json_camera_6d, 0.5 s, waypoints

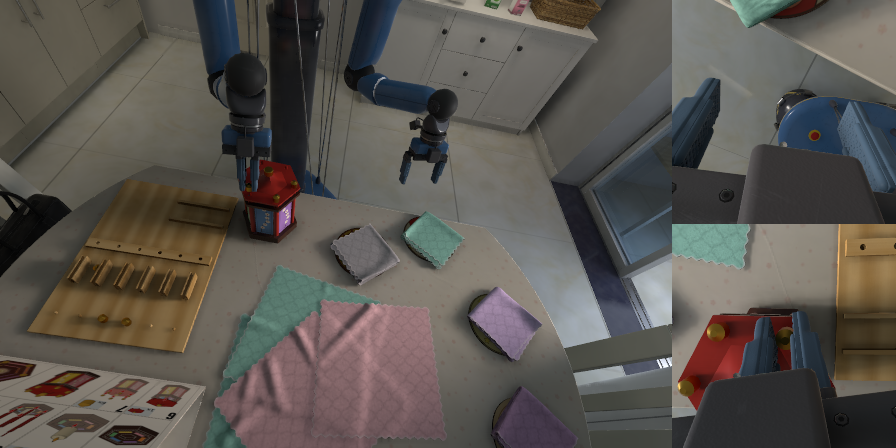R -195 -89 712, -11 86 50, -99 -4 -16, 15. L 251 -138 963, -11 76 64, -98 4 -21, 94. Base. Camera 768, 15 -57 -81
{"right": {"position": [-0.195, -0.089, 0.712], "rotation": [0.119, 0.506, -0.854, -0.987, -0.037, -0.159], "gripper": 0.015}, "left": {"position": [0.251, -0.138, 0.963], "rotation": [0.190, 0.646, -0.740, -0.976, 0.044, -0.213], "gripper": 0.094}, "base": [0.000, 0.000, 0.000]}

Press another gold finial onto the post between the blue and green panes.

{"right": {"position": [-0.196, -0.083, 0.720], "rotation": [0.126, 0.507, -0.853, -0.986, -0.030, -0.164], "gripper": 0.000}, "left": {"position": [0.251, -0.138, 0.963], "rotation": [0.190, 0.645, -0.740, -0.976, 0.044, -0.213], "gripper": 0.094}, "base": [0.000, 0.000, 0.000]}
